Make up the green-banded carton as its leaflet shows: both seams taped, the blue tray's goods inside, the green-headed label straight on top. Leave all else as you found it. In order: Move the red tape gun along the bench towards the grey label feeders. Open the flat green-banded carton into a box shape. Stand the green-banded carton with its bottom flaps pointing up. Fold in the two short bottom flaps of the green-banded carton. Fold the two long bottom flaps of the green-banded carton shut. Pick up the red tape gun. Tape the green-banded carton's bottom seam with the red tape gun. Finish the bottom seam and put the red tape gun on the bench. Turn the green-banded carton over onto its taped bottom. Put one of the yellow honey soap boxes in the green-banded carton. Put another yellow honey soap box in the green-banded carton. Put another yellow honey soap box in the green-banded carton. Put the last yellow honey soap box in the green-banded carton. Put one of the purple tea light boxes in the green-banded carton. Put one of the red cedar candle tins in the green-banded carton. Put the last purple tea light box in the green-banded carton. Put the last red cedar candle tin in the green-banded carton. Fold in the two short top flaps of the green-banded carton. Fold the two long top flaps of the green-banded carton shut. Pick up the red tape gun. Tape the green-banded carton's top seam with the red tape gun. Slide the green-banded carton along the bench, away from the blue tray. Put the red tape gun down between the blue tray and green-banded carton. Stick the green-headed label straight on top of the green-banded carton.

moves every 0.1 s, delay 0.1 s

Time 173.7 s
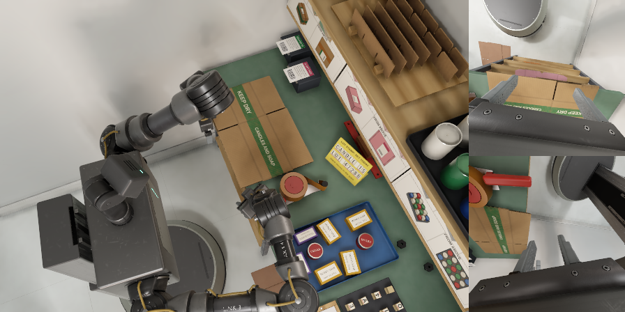C567 R504828352464584542419494442043e534767263 L465842429500600500472500596110e480724393

R521504494495539524500
R521505492495539523500
R522504490494539524500
R521505489494539524500
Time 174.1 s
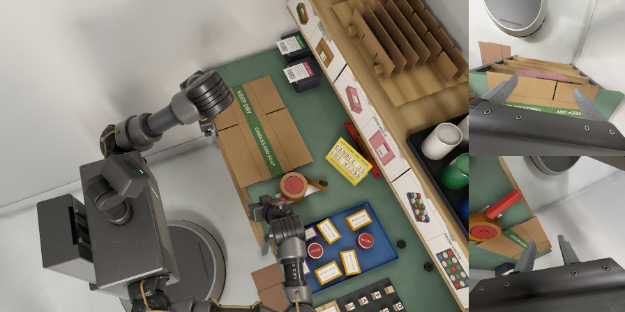C567 R511829350464576554407468483043e534779250 L465842429500600500472500596110e480724393

R520505488494538524500
R519506487495538524500
R519507485495538524500
R520508484496539525500e489521462
